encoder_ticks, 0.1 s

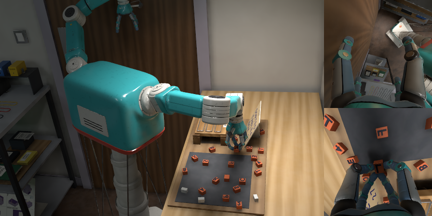R joints 102 123 -123 133 -96 71 144, 232 -503 61, -4 -7 -100, 46 89 -8, 11, tips 0 -17 122, 23 0 123, 0 8 118, -10 0 119. L joints 127 72 -88 85 -55 111 -47, 418 300 419, 0 0 -100, 0 -100 0, 126, tips 0 73 123, 73 0 123, 0 -73 123, -73 0 123. Torso joints 443. Base. Camera -961 -1281 1092, 61 62 -50, 66 -74 -11
3203,3447,644,3565,958,2852,3692,11,0,-17,122,23,0,123,0,8,118,-10,0,119,3488,2864,1050,3010,1417,3312,1516,126,0,73,123,73,0,123,0,-73,123,-73,0,123,443,0,0,2048

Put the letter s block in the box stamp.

3170,3502,646,3556,961,2825,3626,0,0,-11,119,10,0,118,0,7,118,-9,0,118,3488,2864,1050,3010,1416,3311,1516,126,0,73,123,73,0,123,0,-73,123,-73,0,123,443,0,0,2048
